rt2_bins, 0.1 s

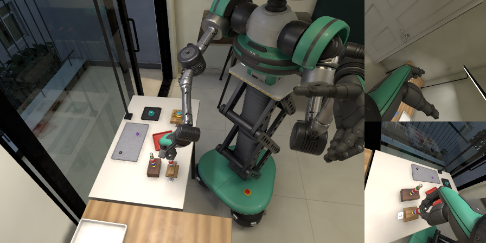R 530 6 115, -1 6 -100, 12 -99 -6, 3, tips 13 38 124, 24 52 125, 6 60 126, -10 42 56, -22 42 51. L 477 416 612, 95 -30 6, -30 -90 31, 96, tips 15 12 123, 21 -106 124, 4 -106 125, -13 -107 122, -28 -104 102. Camera 821 504 912, -41 -56 -72, -78 62 -4

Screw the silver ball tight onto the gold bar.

0 128 128 128 128 128 138 239 128 127 128 128 129 128 128 129 128 128 128 128 128 128 128 128 128 128 128 128 128 0 128 128 128 128 128 128 128 128 128 128 128 128 128 128 128
